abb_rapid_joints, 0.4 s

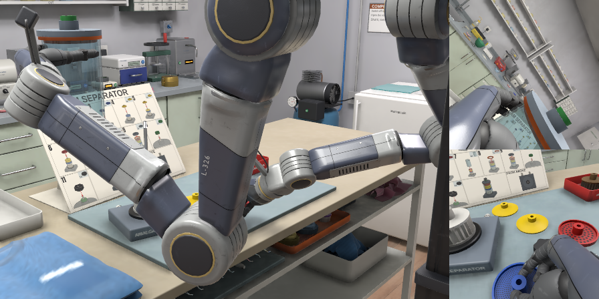R joints 90 28 -130 92 -25 -37 117, 472 -126 33, 38 52 -77, 81 -59 0, 9, tips 15 29 125, 15 62 126, 7 44 74, -10 40 66, -21 39 59. L joints 16 19 6 103 73 -58 38, 559 174 426, 34 -93 12, -94 -34 0, 94, tips 14 7 124, 20 -101 126, 4 -102 126, -13 -101 122, -28 -103 103. Torso joints 735. Base. Camera -280 663 515, 65 -70 -28, -73 -68 0
T_ROB_R: MoveAbsJ [89.8,27.8,-130.3,92.0,-25.2,-36.9,117.0], vmax, fine, tool0;
T_ROB_R: g_MoveTo 8.6;
T_ROB_R: Set_thumb [15.3,29.4,124.5];
T_ROB_R: Set_index [15.4,62.4,126.0];
T_ROB_R: Set_middle [6.5,43.5,73.9];
T_ROB_R: Set_ring [-9.8,40.3,65.7];
T_ROB_R: Set_little [-21.3,38.9,59.4];
T_ROB_L: MoveAbsJ [16.1,18.6,6.0,103.0,73.3,-58.1,37.8], vmax, fine, tool0;
T_ROB_L: g_MoveTo 93.8;
T_ROB_L: Set_thumb [14.4,7.4,124.4];
T_ROB_L: Set_index [20.2,-100.9,125.6];
T_ROB_L: Set_middle [3.7,-101.9,125.8];
T_ROB_L: Set_ring [-13.0,-101.5,121.7];
T_ROB_L: Set_little [-28.0,-103.2,102.9];
Set_torso [735.2];
Set_base [0.0,0.0,0.0];

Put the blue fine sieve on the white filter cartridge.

T_ROB_R: MoveAbsJ [87.4,31.9,-127.8,100.3,-17.6,-42.3,112.0], vmax, fine, tool0;
T_ROB_R: g_MoveTo 0.0;
T_ROB_R: Set_thumb [16.2,44.3,119.4];
T_ROB_R: Set_index [17.3,49.4,120.9];
T_ROB_R: Set_middle [6.5,43.5,70.8];
T_ROB_R: Set_ring [-9.8,40.3,62.7];
T_ROB_R: Set_little [-20.3,38.9,56.4];
T_ROB_L: MoveAbsJ [16.1,18.5,6.0,103.1,73.4,-58.0,37.8], vmax, fine, tool0;
T_ROB_L: g_MoveTo 79.3;
T_ROB_L: Set_thumb [16.4,-29.5,126.4];
T_ROB_L: Set_index [20.3,-82.1,128.4];
T_ROB_L: Set_middle [4.2,-90.0,126.9];
T_ROB_L: Set_ring [-12.7,-95.2,122.6];
T_ROB_L: Set_little [-27.6,-103.8,102.7];
Set_base [0.0,-0.1,0.0];
